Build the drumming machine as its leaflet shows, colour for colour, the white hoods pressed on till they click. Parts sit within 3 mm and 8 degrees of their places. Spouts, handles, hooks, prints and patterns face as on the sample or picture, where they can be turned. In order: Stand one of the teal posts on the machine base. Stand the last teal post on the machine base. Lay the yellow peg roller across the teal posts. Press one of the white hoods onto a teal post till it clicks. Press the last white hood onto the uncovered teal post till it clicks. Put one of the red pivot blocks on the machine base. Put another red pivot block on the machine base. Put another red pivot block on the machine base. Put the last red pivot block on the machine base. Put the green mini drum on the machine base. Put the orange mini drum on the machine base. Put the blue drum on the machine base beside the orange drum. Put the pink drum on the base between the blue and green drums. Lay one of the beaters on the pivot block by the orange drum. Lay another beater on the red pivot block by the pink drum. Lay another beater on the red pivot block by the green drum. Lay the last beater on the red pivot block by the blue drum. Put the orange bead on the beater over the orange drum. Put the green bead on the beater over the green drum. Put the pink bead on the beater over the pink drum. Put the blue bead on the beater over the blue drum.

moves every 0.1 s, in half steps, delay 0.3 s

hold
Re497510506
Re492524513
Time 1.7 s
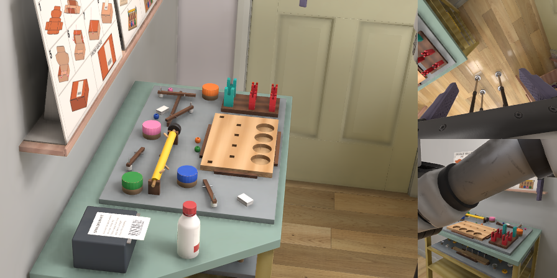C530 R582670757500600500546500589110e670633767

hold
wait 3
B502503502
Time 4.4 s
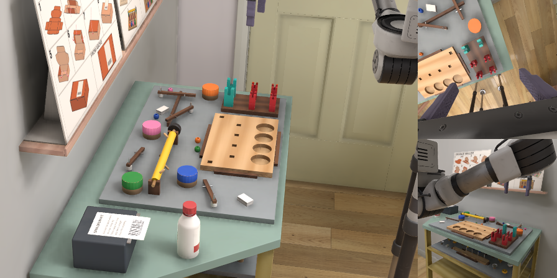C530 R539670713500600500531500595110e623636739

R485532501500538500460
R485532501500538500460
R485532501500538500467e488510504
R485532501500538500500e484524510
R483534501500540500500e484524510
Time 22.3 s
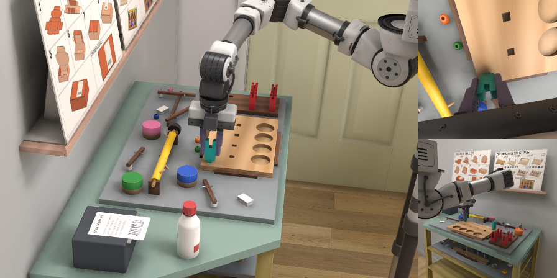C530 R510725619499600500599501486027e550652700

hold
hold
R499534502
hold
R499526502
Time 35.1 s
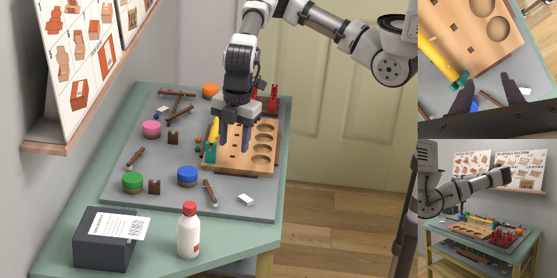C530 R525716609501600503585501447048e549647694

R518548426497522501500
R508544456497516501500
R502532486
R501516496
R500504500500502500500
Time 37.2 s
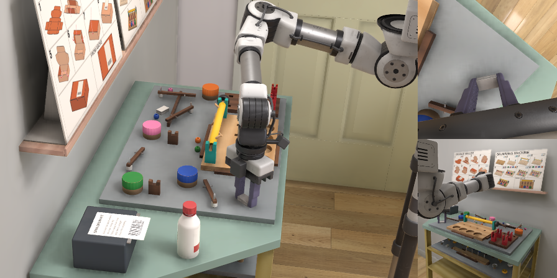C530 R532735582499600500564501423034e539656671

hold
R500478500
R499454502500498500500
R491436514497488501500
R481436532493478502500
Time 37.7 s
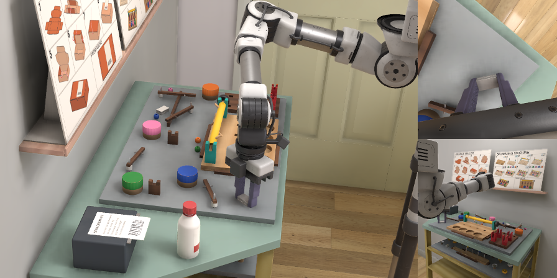C530 R532735583500600500564501423033e539656671

R468444553491468503500
R460456569489462503500
R455464578489460501500
R454470582487460500500
R452474581487460500500
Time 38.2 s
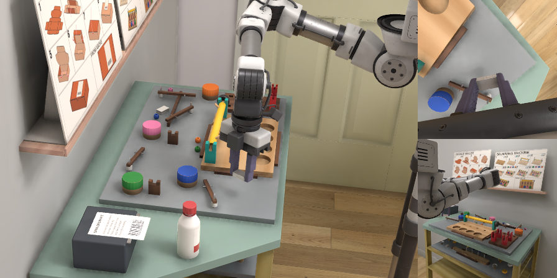C530 R527720590498600495576498435033e542650679

R454478582487460500500
R455484580490460499500
R458490577490462499500
R469506555491468497500
R483518532492474497500
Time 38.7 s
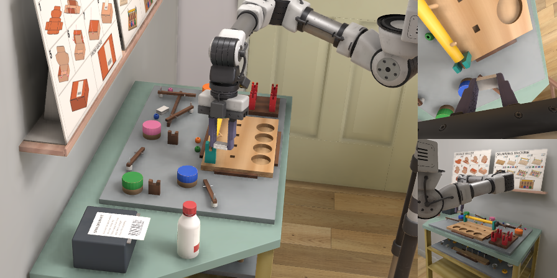C530 R515713610502599484594493466033e550655701

R494518513
hold
hold
hold
hold
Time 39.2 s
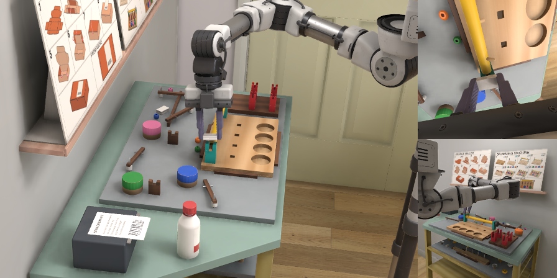C530 R510715620507598479599490487033e554662709

hold
R501500498
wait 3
R499502497502498501500
R499506496504498499500
R499508496
R501508498
R501504498
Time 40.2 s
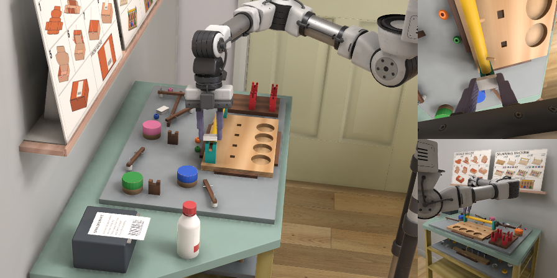C530 R510715619507598480599490487033e554662709

R501502496
R502500494
R503502497502500501500
R505504497509500503500
R503506497519500506500
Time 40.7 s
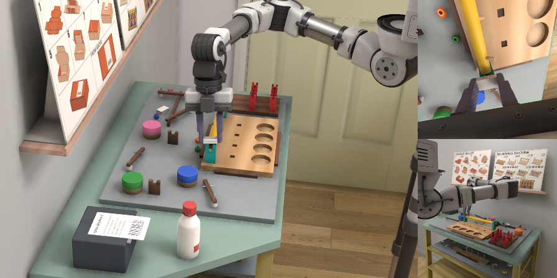C530 R510716619508598481599490487033e553662707

R501508498528500509500
R498508499530500510500
R500514500520500509500
R499520502
R499528502
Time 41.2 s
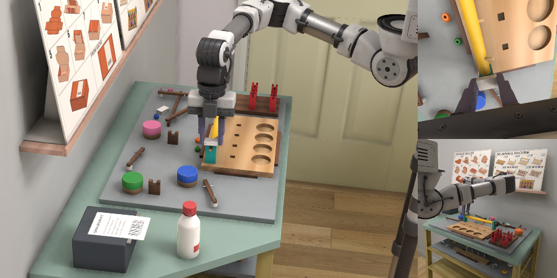C530 R511718618503600496599497486033e550657703

R499536504
R499536502
hold
hold
R499518502
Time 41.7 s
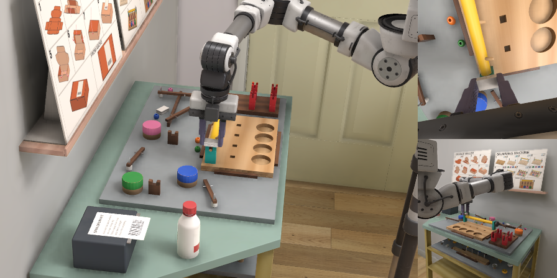C530 R511718618499600502599501486034e549654699

R499504502501500496515
R499502502
hold
hold
hold
hold
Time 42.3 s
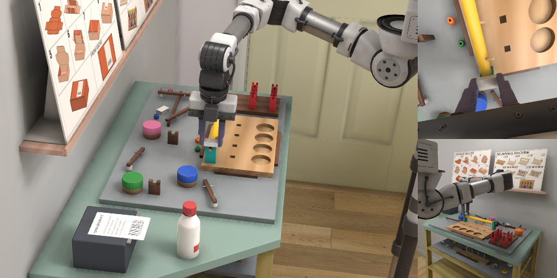C530 R510718618500600502599500486034e549654699

R500496500
R500478500
R499462504500496500493
R489462528502484501500
R475474557504472501500
R459492586504464499500
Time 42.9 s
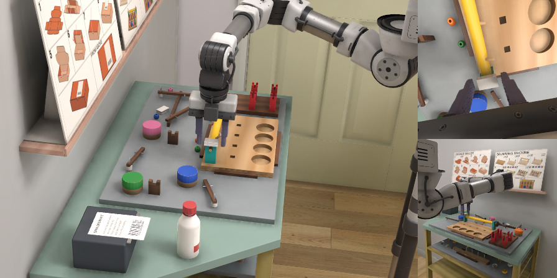C530 R510717619500600502599500486049e549653699

R452506600504460499500
R450518608504460499500
R450520608506460502500
R450522608506460502500
R448522605506458502500
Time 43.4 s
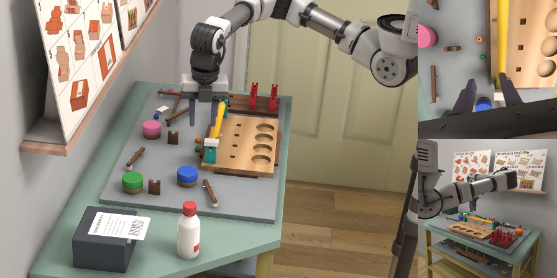C530 R503712633499600505600500510042e554652706

R448524605504458501500
R448524605504458501500
R450526608505460504500
R451528604505460504500
R452532602505460504500
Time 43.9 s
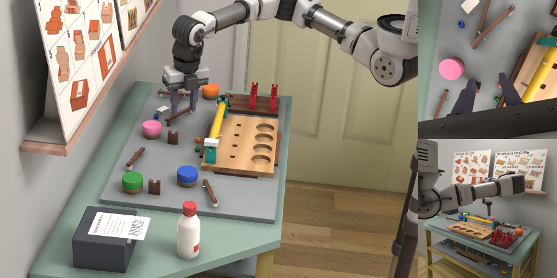C530 R490717660496600508590500544042e560657716

R455538591503462503500
R469540563503468503500
R482534534503476503500
R492520510501486503500
R497508503
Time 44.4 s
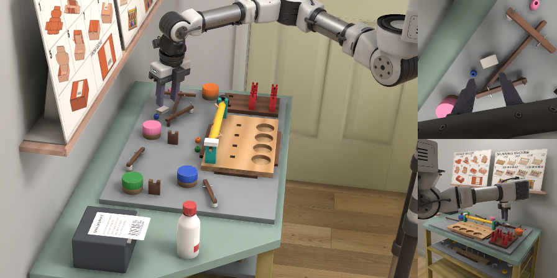C530 R478725686491599509570500571042e564663721

hold
hold
hold
R502516501
R502532501
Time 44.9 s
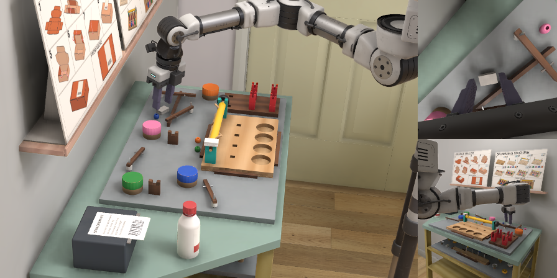C530 R476729690488599509561500579042e565666722

R502532501
R500516500
hold
hold
R500500500500500500460
hold
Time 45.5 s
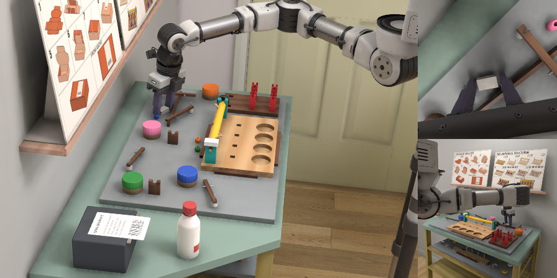C530 R476734690489599509562500579042e565668723

hold
hold
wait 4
R500482500
R501462498
R507446498502508501500
